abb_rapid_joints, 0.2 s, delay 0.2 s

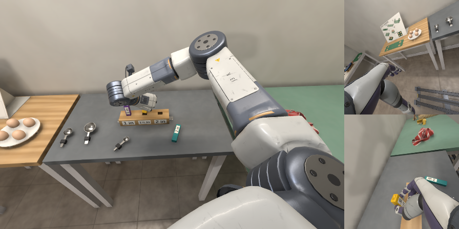R joints 99 29 -121 88 -115 95 31, 640 -299 125, 70 -29 -65, -58 -76 -28, 11, tips 16 26 124, 16 59 126, 7 45 63, -11 43 56, -22 42 51. L joints -30 60 70 121 81 -96 3, 342 516 256, 0 0 -100, -100 0 0, 96, tips 15 12 123, 21 -106 124, 4 -106 125, -13 -107 122, -28 -104 102. Torso joints 691. Base. Head -37 45. Camera 115 -49 585, 56 -43 -71, -60 -80 0
T_ROB_R: MoveAbsJ [99.0,29.1,-121.2,87.7,-115.4,95.2,30.7], vmax, fine, tool0;
T_ROB_R: g_MoveTo 10.9;
T_ROB_R: Set_thumb [15.6,26.1,124.3];
T_ROB_R: Set_index [16.3,59.4,125.7];
T_ROB_R: Set_middle [6.9,44.6,63.0];
T_ROB_R: Set_ring [-10.6,43.4,55.6];
T_ROB_R: Set_little [-22.1,42.0,50.6];
T_ROB_L: MoveAbsJ [-30.4,60.3,70.0,121.5,80.6,-95.6,3.2], vmax, fine, tool0;
T_ROB_L: g_MoveTo 96.0;
T_ROB_L: Set_thumb [15.0,12.0,123.1];
T_ROB_L: Set_index [21.1,-105.6,124.2];
T_ROB_L: Set_middle [4.0,-106.2,125.3];
T_ROB_L: Set_ring [-12.6,-106.9,121.5];
T_ROB_L: Set_little [-28.1,-104.4,102.2];
Set_torso [691.2];
Set_base [0.0,0.0,0.0];
Set_head [-37.2,44.9];

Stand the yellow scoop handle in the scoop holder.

T_ROB_R: MoveAbsJ [98.8,30.0,-120.2,87.4,-114.3,94.1,30.0], vmax, fine, tool0;
T_ROB_R: g_MoveTo 0.0;
T_ROB_R: Set_thumb [17.9,43.0,119.4];
T_ROB_R: Set_index [18.5,43.9,119.9];
T_ROB_R: Set_ring [-10.8,43.7,55.5];
T_ROB_R: Set_little [-21.6,42.0,50.5];
Set_base [-0.1,-0.2,0.0];
